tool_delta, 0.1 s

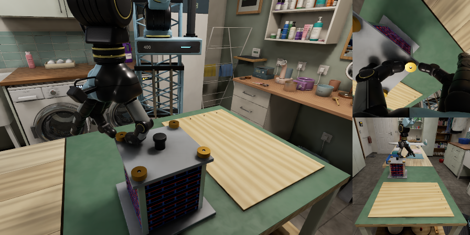R -128 239 373, 0 100 0, -90 0 43, 30, tips 0 -27 157, 30 117 163, 0 27 160, -30 117 163. Base. Camera 413, 0 44 90, 100 -1 0

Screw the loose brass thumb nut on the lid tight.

R500500500500500500496t500500500i500508494m500495500r500507494 B500500500
